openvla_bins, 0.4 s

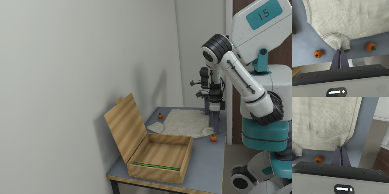R 385 96 1319, 13 93 34, 36 -37 86, 6. L 373 172 1117, 14 93 34, 36 -37 86, 5. Base. Camera 609, -14 -93 -34

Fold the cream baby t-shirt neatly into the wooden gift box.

125 120 126 124 129 120 14 122 115 124 128 128 127 14 128 128 128
